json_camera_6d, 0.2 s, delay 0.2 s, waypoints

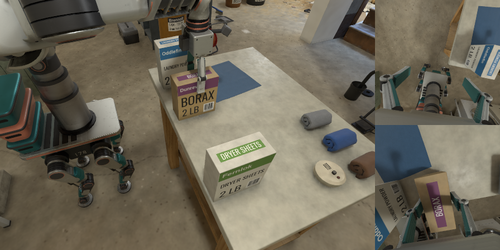R 27 -151 709, 0 67 74, 37 69 -63, 78. L -190 -553 854, 0 67 74, 37 69 -63, 144. Camera 1380, -1 -67 -74
{"right": {"position": [0.027, -0.151, 0.709], "rotation": [0.931, -0.272, 0.245, 0.366, 0.687, -0.628], "gripper": 0.078}, "left": {"position": [-0.190, -0.553, 0.854], "rotation": [0.931, -0.274, 0.243, 0.366, 0.687, -0.628], "gripper": 0.144}}

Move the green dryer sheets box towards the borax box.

{"right": {"position": [0.040, -0.158, 0.631], "rotation": [0.935, -0.265, 0.238, 0.356, 0.688, -0.632], "gripper": 0.103}, "left": {"position": [-0.191, -0.554, 0.853], "rotation": [0.931, -0.275, 0.242, 0.366, 0.686, -0.628], "gripper": 0.144}}
